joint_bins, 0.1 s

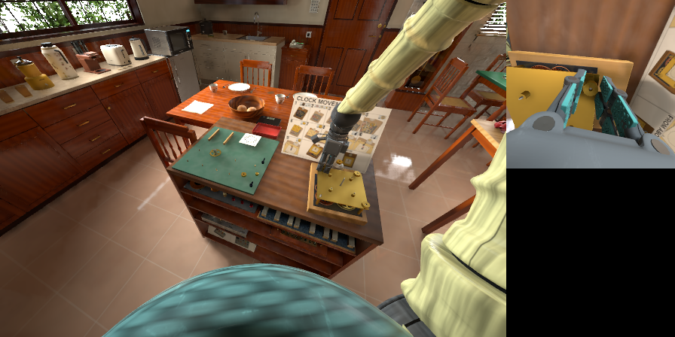R joints 153 13 -10 121 -13 -31 121, 601 -367 105, -1 0 -100, 82 -57 -1, 28. Torso joints 605. Base. Camera 131 -10 605, 70 -8 -71, -11 -99 0

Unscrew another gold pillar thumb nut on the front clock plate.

129 129 128 129 128 130 128 27 128 128 128 128
